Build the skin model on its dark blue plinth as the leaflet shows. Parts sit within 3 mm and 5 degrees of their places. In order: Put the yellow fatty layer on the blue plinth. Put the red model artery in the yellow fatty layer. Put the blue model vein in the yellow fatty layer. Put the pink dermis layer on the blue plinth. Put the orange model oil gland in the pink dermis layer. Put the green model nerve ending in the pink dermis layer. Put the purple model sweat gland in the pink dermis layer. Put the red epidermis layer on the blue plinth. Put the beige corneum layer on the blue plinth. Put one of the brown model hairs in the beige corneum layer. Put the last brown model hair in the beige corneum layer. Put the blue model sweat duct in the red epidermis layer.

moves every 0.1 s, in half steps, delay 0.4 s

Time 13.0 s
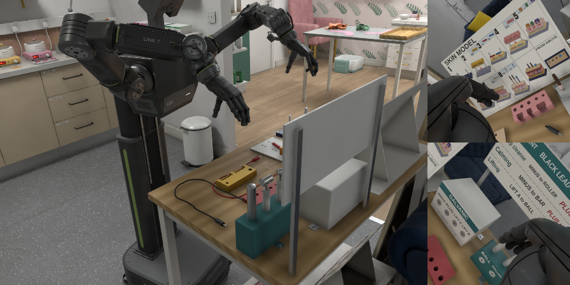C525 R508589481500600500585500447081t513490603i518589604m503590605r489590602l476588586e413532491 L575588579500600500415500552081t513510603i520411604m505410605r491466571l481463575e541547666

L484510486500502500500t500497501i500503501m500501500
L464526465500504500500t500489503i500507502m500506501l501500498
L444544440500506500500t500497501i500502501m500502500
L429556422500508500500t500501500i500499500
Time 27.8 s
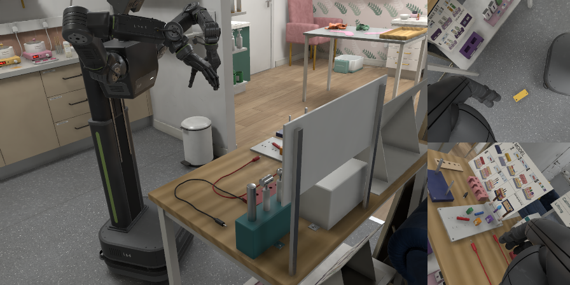C525 R487590559500600500595501468081t513490603i518589604m503590605r489590602l476588586e392532548 L486611693464576553457436563081t512508604i520414605m505413606r491466556l482467550e470549756

hold
hold
Ri501500500r500487501l500496502
Ri502500500m501500500r500463494l502476506
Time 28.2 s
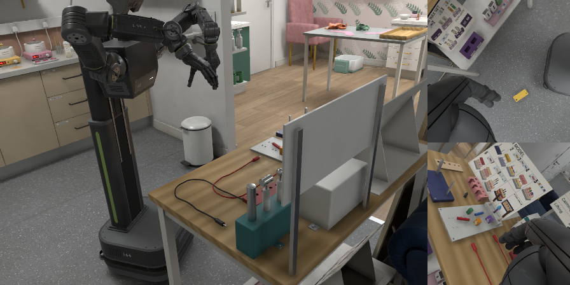C525 R486589560500600500595500468081t513490603i518589604m503590605r489590602l476588586e392532548 L485611693464577553457436563081t512508604i520414605m505413606r491466556l482467550e470549756

Rm502500500r502447471l505451493
Rr502457456l506449470
Rr502481462l504469460
Rr501496481
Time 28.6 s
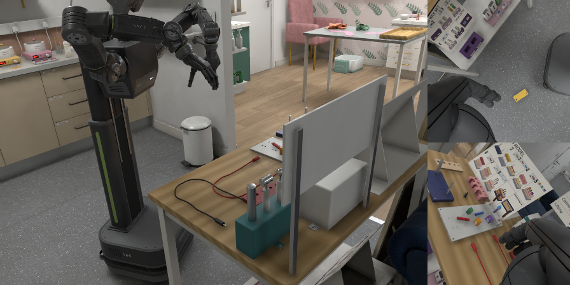C525 R486589560500600500595500468081t513490603i519589604m503590605r489576603l477581589e392532548 L485611693464577553457436563081t512508604i520414605m505413606r491466556l482467550e470549756

Rl500500489
Rt500501501i500498501m500498500r500500496l500501496 L498502502
R493492509511500502500t500504501i500496501 L503528506494500499500
R487486518523502504500t500501501i500498501m500499500r500500497 L508564511485500496500
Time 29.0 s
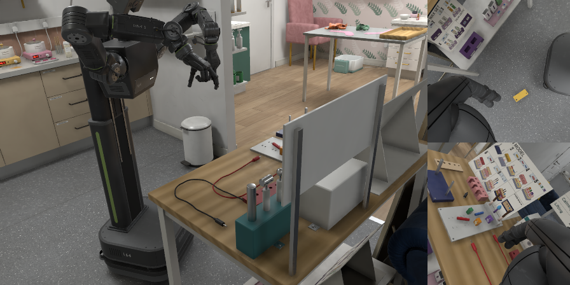C525 R487589560500600500595500468081t513489603i520589604m505590605r492534559l482532553e392532548 L485611693464577553457436563081t512508604i520414605m505413606r491466556l482467550e470549756

R482482527534502507500t500501501m500499500 L513600516477500496500
R479480532540502508500 L517624517473502494500
R479478532542502507500 L517636519468502493500e488610549
R479478532544502509500 L520640521468502493500e480620550
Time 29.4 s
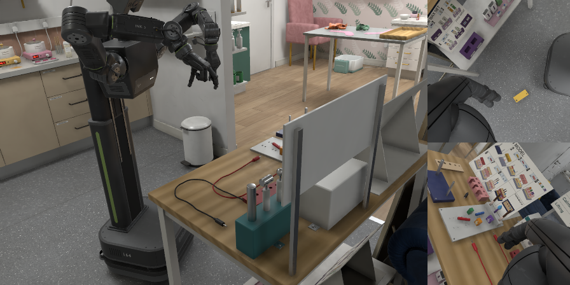C525 R486588561499600507595503468081t513492604i520586605m505588605r492534556l482533550e391533547 L486617694464579550456439566081t512508604i520414605m505413606r491466556l482467550e470552757

R479478532544504509500 L518642523468500493500e473618545
R479480532544504509500 L520642525468500491500e468602540
R479478532542504507500e496520487 L520642525468500491500e468584529
R479480532542502509500e493526481 L520644525468500491500e477568520
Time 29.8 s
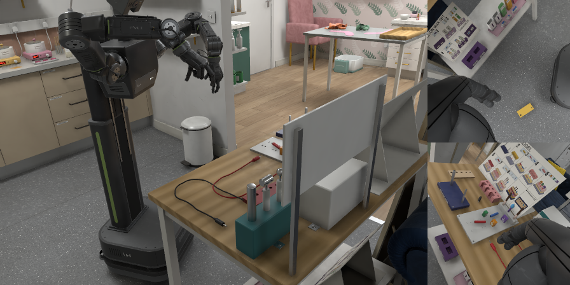C525 R483585567495596528594514469081t513491604i520587605m505587605r492534555l482533550e389537544 L489638696467587537456451575081t512508604i520414605m505412606r491466556l482467550e469567764

R479480532542502509500e493526483 L520644525468500491500e487556508
R479480532544502509500 L520644523468500491500
R479482532544502509500 L520644523468500491500
R479480534544502507500 L520644523466500491500
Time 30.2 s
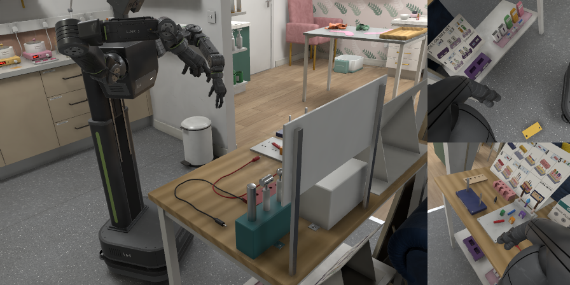C525 R479582573491587549592526471081t513491604i520587605m505587605r492534555l482533550e388541541 L493660699469592522455465582081t512508604i520414605m505412606r491466556l482467550e465581769

R477482534544502507500 L520642523468500491500
R477482534544504509500 L522640525470498491500
R477482534544504509500 L522632525474498490500
R477482532542502509500 L520618521476498490500
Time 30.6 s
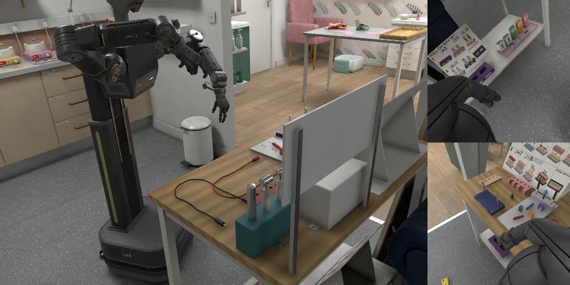C525 R477579578489574566591535477081t513491604i520587605m505587605r492534555l482533550e386545539 L495680701471595508455479587081t512508604i520414605m505412606r491466556l482467550e467589768

R482486525532502507500 L513584516482498491500
L506548509489498494500
R493494507508500501500
R496498503 L500506500
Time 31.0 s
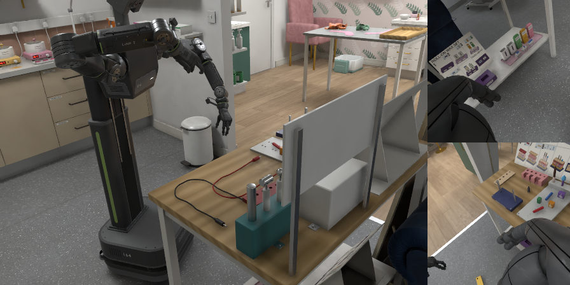C525 R473575584487554583588544485081t513491604i520587605m505587605r492534555l482533550e384550536 L499702704475596492455495589081t512508604i520414605m505412606r491466556l482467550e468602764

hold
hold
hold
hold
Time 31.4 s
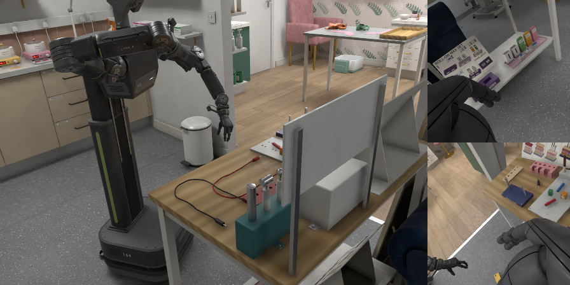C525 R472574586487549586588546487081t513491604i520587605m505587605r492534555l482533550e384552536 L500707705476597489454499589081t512508604i520414605m505412606r491466556l482467550e466608763

hold
R496498501
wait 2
R496500501
R496504501 L498504500
R496510501e502510500 L498510500e502512498
R498518500e502520500 L498520500e502520498
R498528500e502530500 L500528500e502530500
R498536500e502538502 L500536500e502538500
